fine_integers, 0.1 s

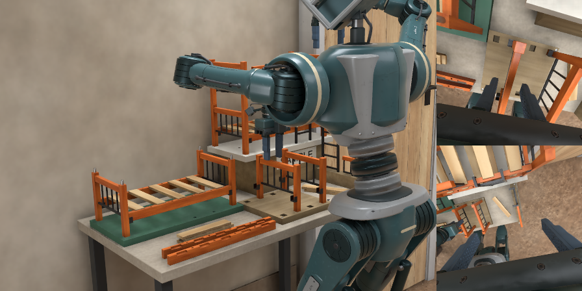R 389 -288 1281, -1 0 -100, 0 -100 0, 110. L 335 21 956, 0 0 -100, 2 -100 0, 40. Base. Camera -958 1200 1406, 78 -58 -23, -60 -80 -4
38892,-28796,128130,-31391,3,109,11000,33531,2100,95621,-31407,-245,-21,3972,0,0,0

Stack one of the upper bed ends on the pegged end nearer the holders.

38894,-28802,128124,-31389,5,112,11000,33577,2147,95278,-31413,-172,-21,3973,-2,-10,-1
